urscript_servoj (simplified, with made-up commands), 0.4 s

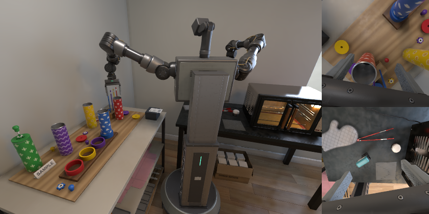R joints 126 38 -130 87 -75 28 133, 564 -386 1185, 0 0 -100, 0 -100 0, 110. L joints 8 119 -40 104 -67 27 111, 204 666 1109, -23 -8 -97, -32 95 0, 91. Torso joints 844. Base. Camera -940 254 1532, 90 2 -43, 2 -100 0
right: servoj([2.1962, 0.6563, -2.2671, 1.5152, -1.3177, 0.4959, 2.3211])
right: rq_move(0)
left: servoj([0.1342, 2.0839, -0.7024, 1.8109, -1.1747, 0.4718, 1.9343])
left: rq_move(44)
set_torso([0.844])
set_base([0.000, 0.000, 0.0000])

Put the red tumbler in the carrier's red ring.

right: servoj([2.1979, 0.6588, -2.2666, 1.5187, -1.3182, 0.4956, 2.3221])
left: servoj([-0.0775, 2.0094, -0.4488, 1.7134, -1.2229, 0.4653, 1.9621])
set_base([0.000, 0.000, 0.0003])
